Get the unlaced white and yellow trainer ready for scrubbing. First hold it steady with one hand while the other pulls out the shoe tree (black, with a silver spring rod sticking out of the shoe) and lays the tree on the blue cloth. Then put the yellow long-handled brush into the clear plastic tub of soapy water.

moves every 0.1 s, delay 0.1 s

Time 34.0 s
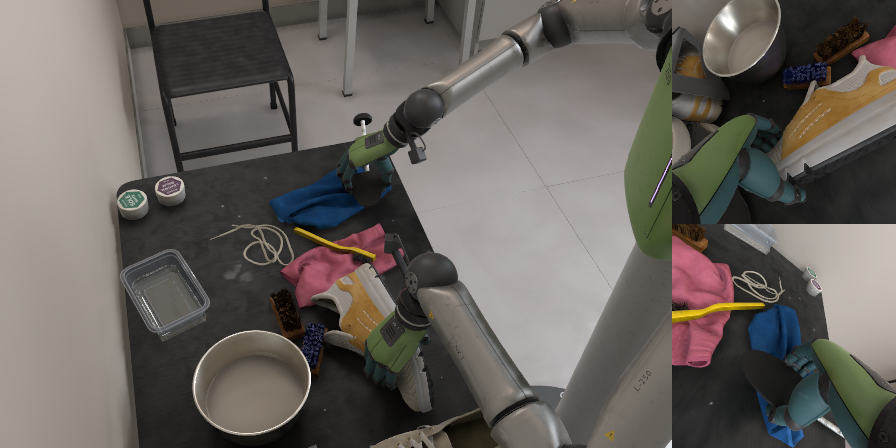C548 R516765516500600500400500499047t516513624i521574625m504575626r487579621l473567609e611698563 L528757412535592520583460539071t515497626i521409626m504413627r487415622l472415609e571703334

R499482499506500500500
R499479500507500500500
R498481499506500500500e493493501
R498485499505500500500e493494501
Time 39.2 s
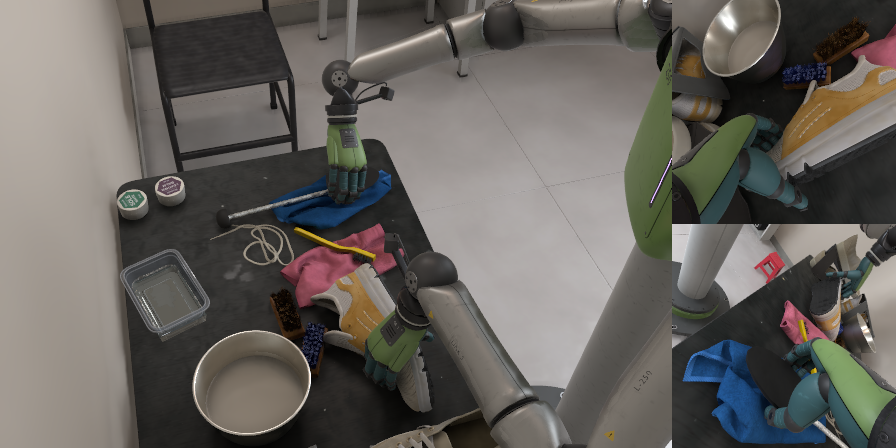C548 R506765515481598494532500405056t516509624i521579626m504580626r487583622l473572609e581690550 L528757412535592520583460539084t514505625i521404626m504409627r487410622l472411609e571702334

Rt499492501i500510500m500509500 Lt500508497i500495498r500490499l499489495
Rt500499500i500503500m500503500 Lt500505499r500495499l500493497
Rt500503500i500499500l500503499 Lt500501500l500497498
Rl500503499 Li500499500
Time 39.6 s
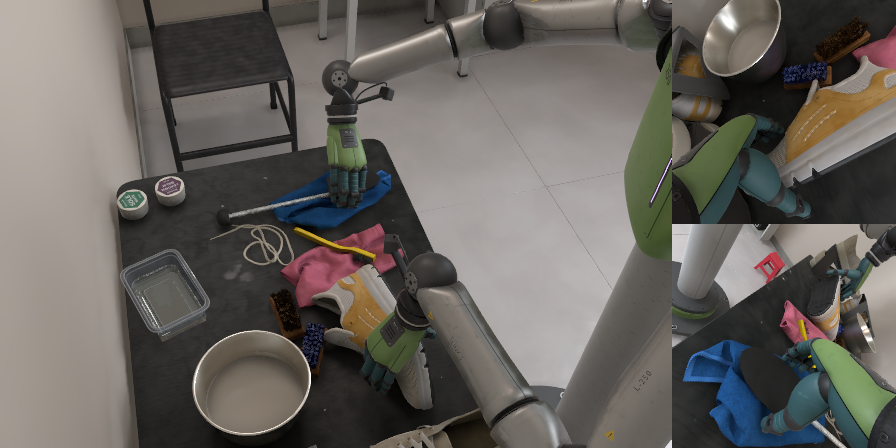C548 R506765515481598494532500405082t515497624i521594625m504594625r487594622l473592608e581690550 L528757411535592520583460539096t515513622i521395624m504394626r487395622l472397603e571703334

hold
Lt500498501
hold
hold
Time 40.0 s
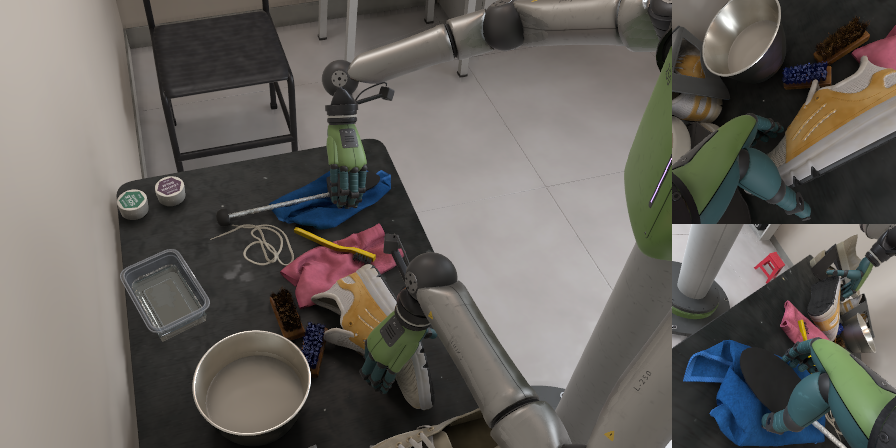C548 R506765515481598494532500405079t515500624i521593625m504594625r487594622l472595607e581690550 L528757412535592520583460539096t515513623i521394624m504394626r487394621l473399604e571703334

hold
hold
Lt501498501
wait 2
R500495500
R500487500
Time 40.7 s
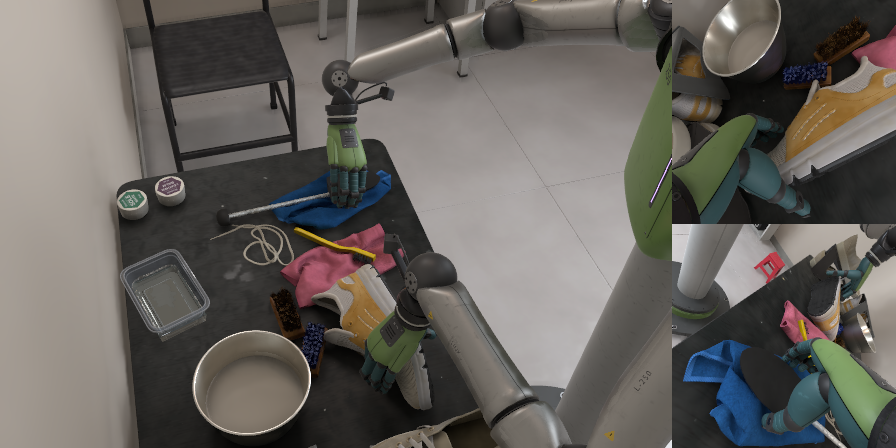C548 R506764515481598494532500405079t515500624i521593625m504594625r487594622l472595607e581690550 L528757411535592520583460539096t515511623i521394624m504394626r487394621l473399604e571702334

R500479500
R500473500 Lt500501500
R500473500
R500478500
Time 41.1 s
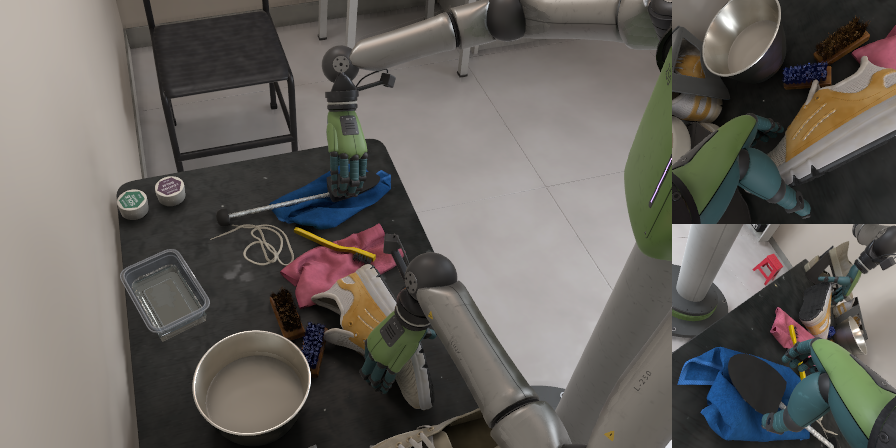C548 R506754515481598494532501405079t515500624i521593625m504594625r487594622l472595607e583687553 L528757411535592520583460539096t515512623i521394624m504394626r487394621l473399604e571703334

R500487500
R500495501
R500499500e499496501
Lt500498501
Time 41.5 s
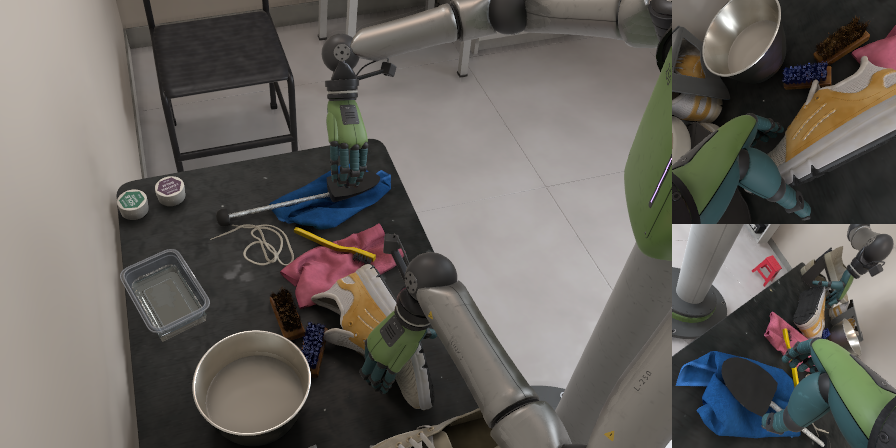C548 R506750516481598494532500405079t515500624i521593625m504594625r487594622l472595607e583685555 L528757412535591520583460539096t515513623i521394624m504394626r487394621l473399604e571703334

hold
hold
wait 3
Rt500499500i500502500m500494499r501498500 Lt500501500
Rt500495500i498506500m500473491r501483498l501493502
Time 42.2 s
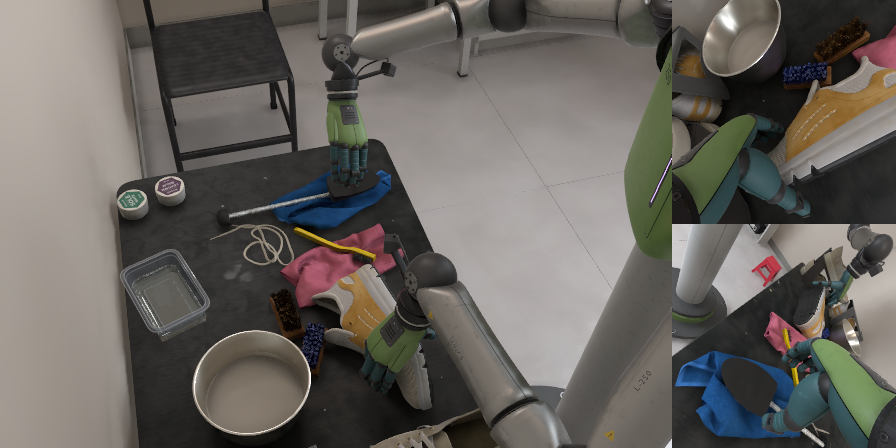C548 R506750515481598494532500405079t515500624i521593625m504593625r487594622l472595607e583684555 L528757412535592520583460539096t515511623i521394624m504394626r487394621l473399604e571703334

Rt500491500i496510500m501459473r501455480l503469500
Rt500490499i495509499m502460460r502452460l507446480
Rt500493499i496506499m502478461r502468451l505454457
Rm501492476r502489469l503478457
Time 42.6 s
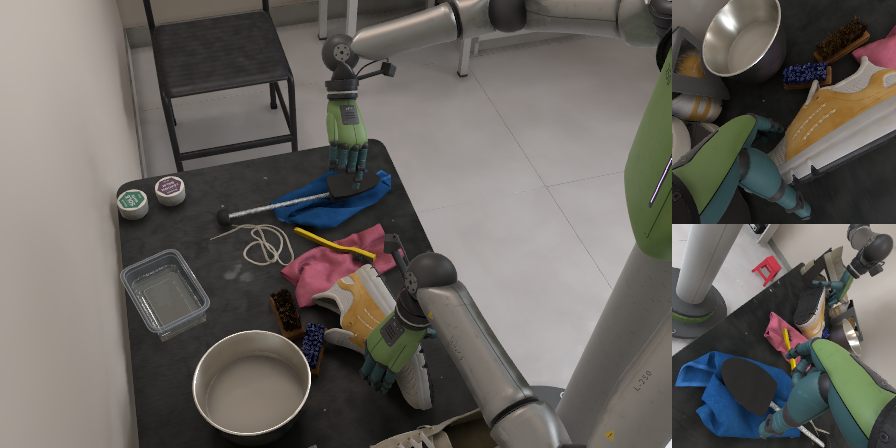C548 R506750515481598494532500405071t515490624i516604624m505547591r489545592l477548598e583684555 L528757412535592520583460539096t515513623i521394624m504394626r487394621l473399604e571703334

Rl500499474
Rm500499497r500500498l500501493
Rr500500495l501501496 Lt500499500
Rl500500497
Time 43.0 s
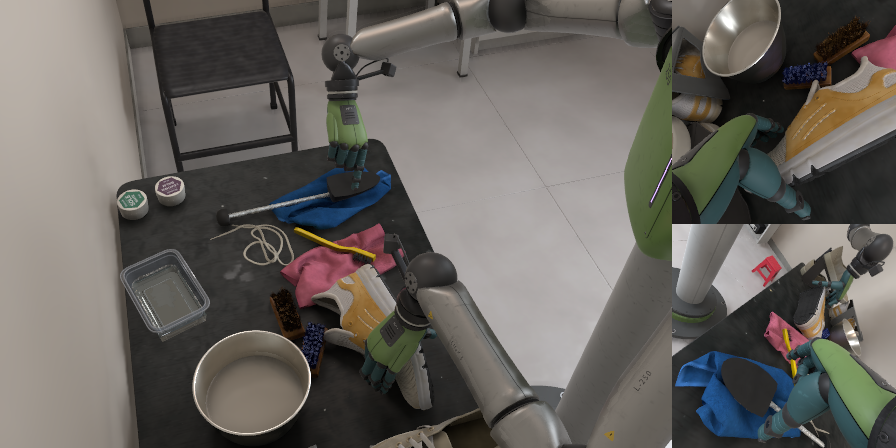C548 R506750515481598494532500405071t515488623i515604624m506543575r490540570l478539563e583684555 L528757412535592520583460539096t515513623i521394624m504394626r487394621l473399604e571703334

Rr500500498
Rr500500499l500500499 Lt500498501
hold
hold
Ri500499500 L499500500
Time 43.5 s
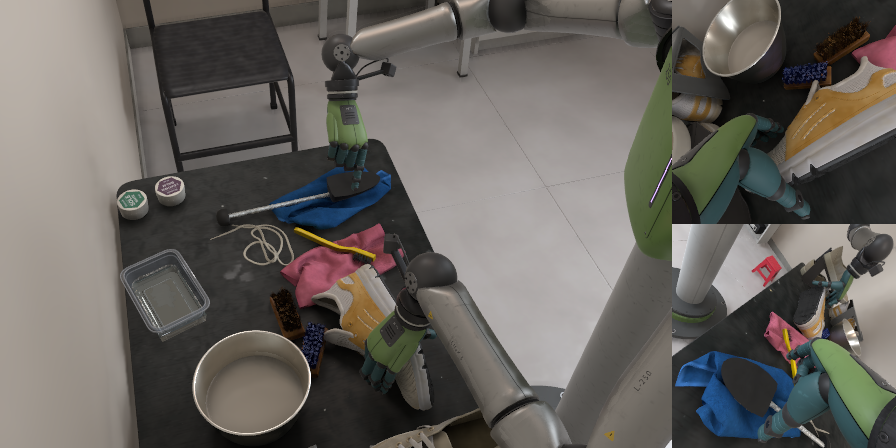C548 R506750515481598494532500405071t515488623i515604624m506543575r490540566l478539560e583684555 L528757411535591520583460539096t515512623i521394624m504394626r487394621l473399604e571702334

R499500498500501500500t500506501i500494501 L498493500
R497501496500503499500t500511502i500489501 L496483499
R495502494499505498500t500513501i500491500 L494472498t500501500
R493502493499507498500t500512500 L492466499
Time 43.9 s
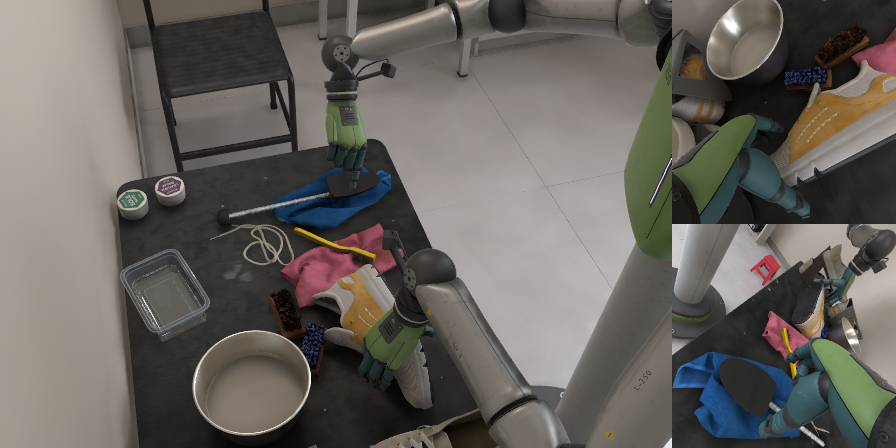C548 R505750515482598494530500405061t515494624i515595627m506543575r490540566l479539560e583684555 L527753411535592520583460539096t515511623i521394624m504394626r487394621l473399604e570702334

R493502491500509497500t500510500i500493499 L492465506
R492502490500509497500t500511500i500491500 L495468517
R492502490499509497500t500511500i500490500 L500480532
R492502490499509497500t500510500i500489500 L504494543e480506537
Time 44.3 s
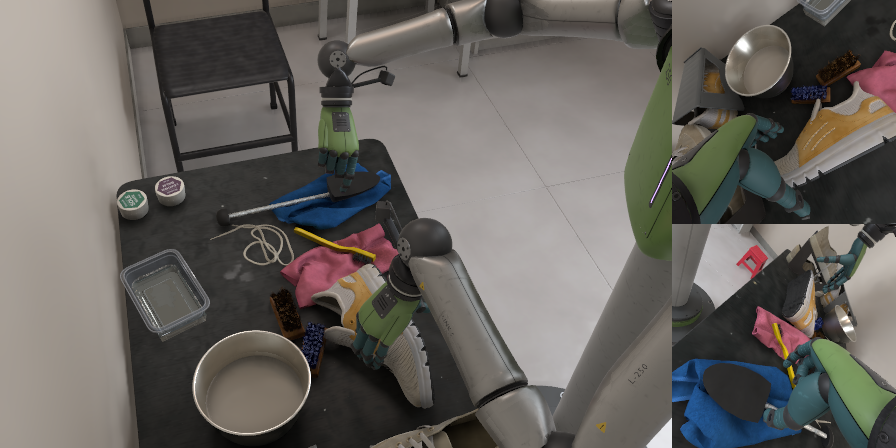C548 R502751511485599496518498402042t515508625i515585626m506543575r490540566l479539560e581685552 L524739414535592520583460539096t515512623i521394624m504394626r487394621l473399604e564698337

R492503490499509498500t500509500i500489500 L506501548e481508542
R492503490500510498500t500509500i500487500 L506503549e483507543
R492503491500510497500t500509500i500493500 L507504549e481498541
R492502490499509497500t500505500 L506504550e482496542
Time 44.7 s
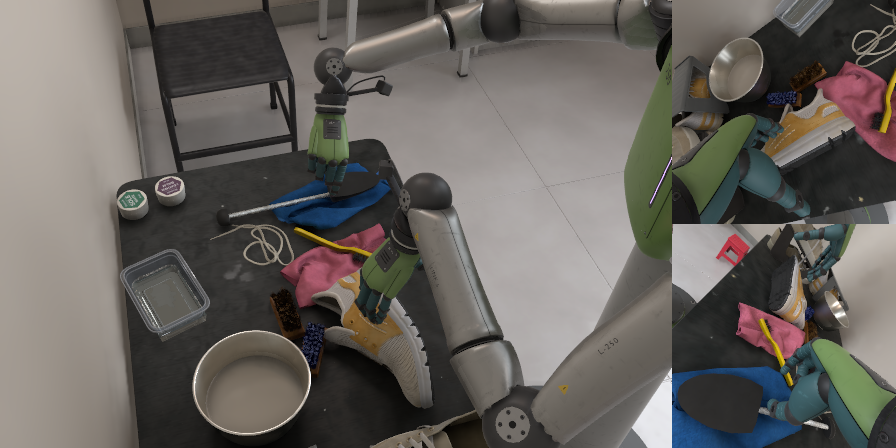C548 R499752507489599497504497400023t515520625i515571626m506543575r490540566l479539560e579686550 L527738434535592520583460539096t515512623i521394624m504394626r487393621l473399604e556701355

R492502490499509498500t501507498i501489497m500500499r500500499l500500499 L506506549499500502500e488501545
R492502490500509498500t500502500i500497500r500501500l501500500 L507509549498500503500e493502547
R492503490500509497500t500503499i500496499 L508512548497500505500e489492545
R492503490499509497500t500510498i501492498m500500498r500500498l500500498 L508516547496500508500e487483545
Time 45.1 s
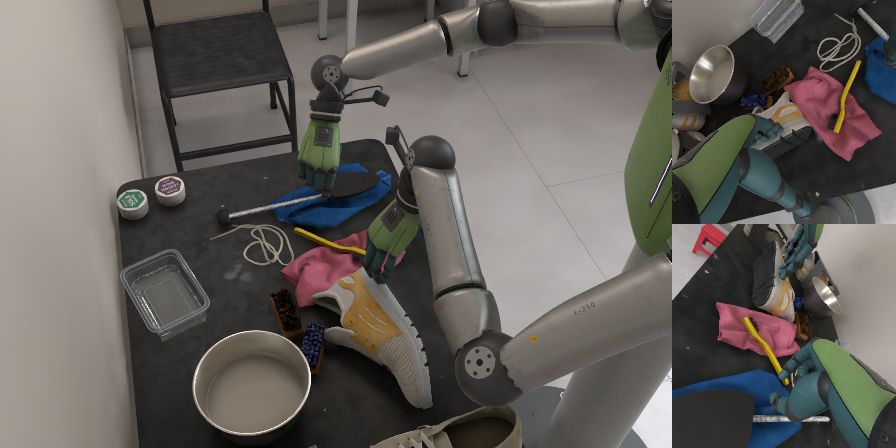C548 R496753502493600497490496401010t516528624i516562625m506543574r490540566l479539559e577687547 L530740456533593518584463540096t515512623i521394624m504394626r487393621l473399604e550701374

R493503491499509497500t499500500i499501500m500500501r500499500l499500500 L507519545495500510500e494488548
R492502490499509497500t499498501i499505501l500500501 L507522545494500510500e503496552
R492502490500509498500r500500501l500500501 L507521540495500509500e507496549
R492502490500510498500l501500500 L507519536495500509500e509497545
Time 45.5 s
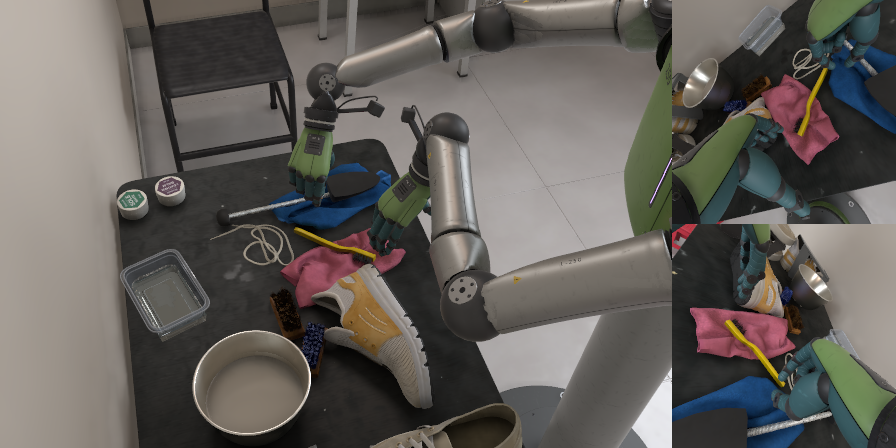C548 R492754498498600496476496403008t515530624i516562625m506543574r490540566l478539559e574687544 L532749476520597510588477542096t515512623i521394624m504394626r487393621l473399604e548696396

R492502490499510497500 L505514527496500507500
R491503490499509497500 L503509518498500505500
R492503490500509498500 L501505509
R492502491500509498500
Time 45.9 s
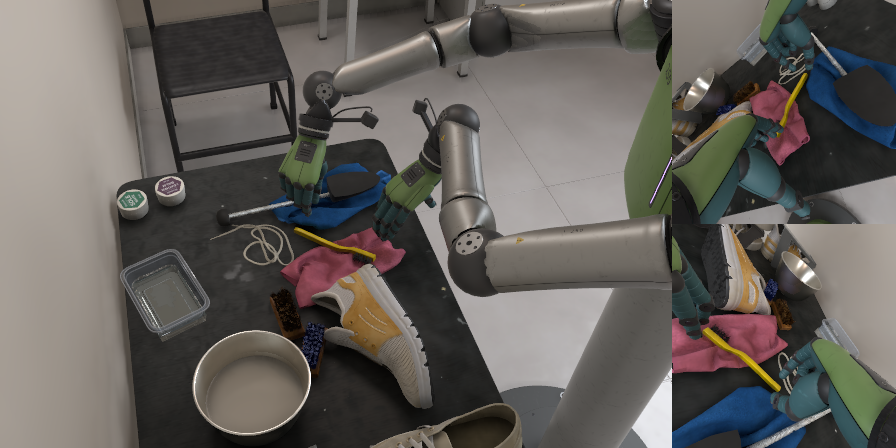C548 R489755493502600495462496408012t515528624i515565625m506543575r490540566l479539559e572688541 L534755488510599504590489543096t515512623i521394624m504394626r487393621l473399604e552695412

R493502491499508497500
R493502492499508497500
R495501494500506499500
R497501496500504499500
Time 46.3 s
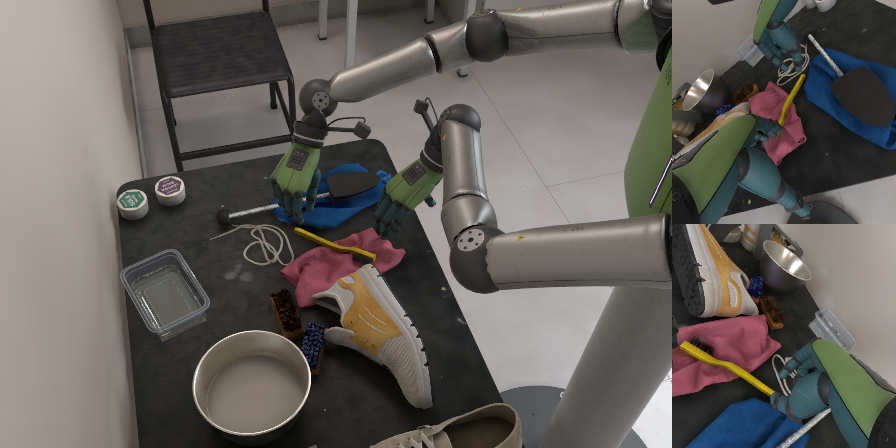C548 R486756489505600494450498413012t515528624i515565625m506543575r490540566l479539559e570688538 L534756489509599505590490543096t515512623i521394624m504394626r487393621l473399604e553696412

R498501498
hold
hold
hold
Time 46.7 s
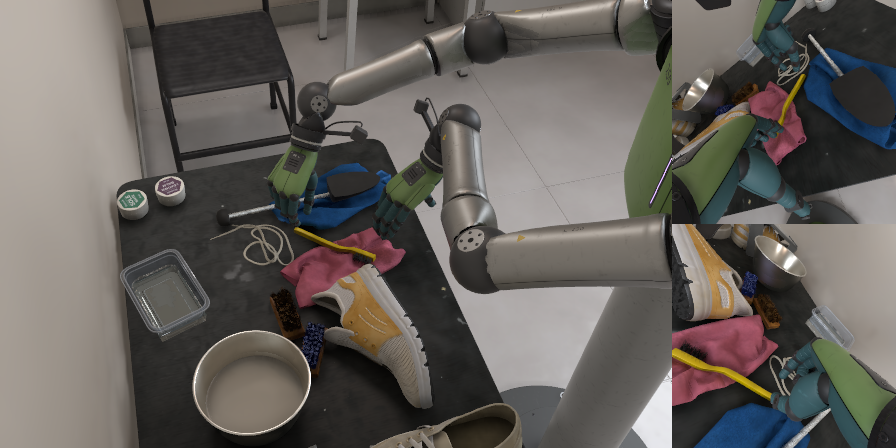C548 R485757488506600494447498415012t515528624i515565625m506543575r490540566l479539559e570688537 L534756489509599505590490543096t515512623i521394624m504394626r487393621l473399604e553696412

R502507500500501500500t501503500i500499500
R503514500500502500500t501507499i501495499m500500498r500501498l500500499 L500501500
R503518499500502500500t501502500i500499500m500500499r500501500l500500501 L500510500
R503517499500502500500t500505499i500496499m500500498r500500499l500500499e502505498 L500519500
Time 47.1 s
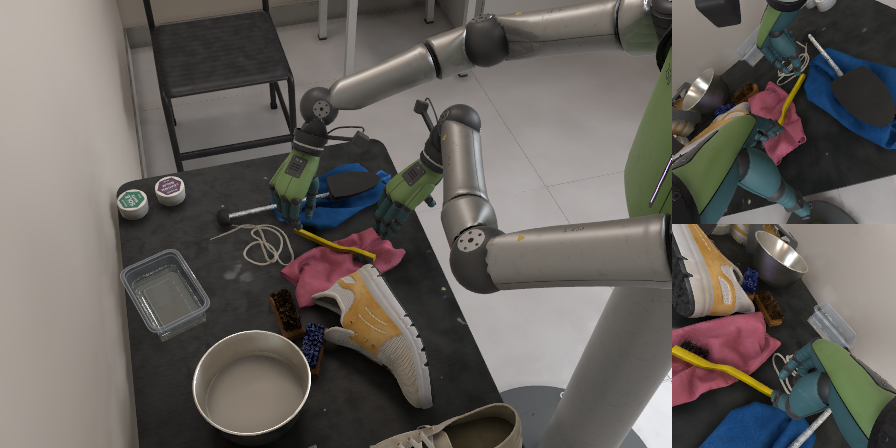C548 R485761488506600494445498416006t515532624i516562625m506543574r490540565l479539559e570690537 L534756489509599505590490543096t515512623i521394624m504394626r487393621l473399604e553696412

R502515499t499498500i499501500m500500501r500500501l500500501 L500523500
R501512500 L500523500
R501511499r500500501 L500520500
R500510501i500501501 L500515500
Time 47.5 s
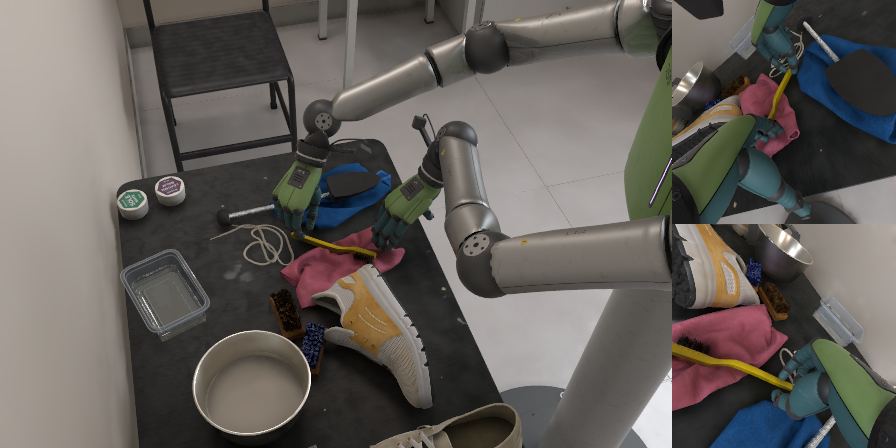C548 R486767488506600494444498417007t515531624i515562625m506543574r490540566l479539560e571692535 L534766489509599505590490543096t515512623i521394624m504394626r487393621l473399604e556699413

L500509500
R501508502501500500500t500502500
Rt501504500i500498501 Lm501500501
Rt500504500
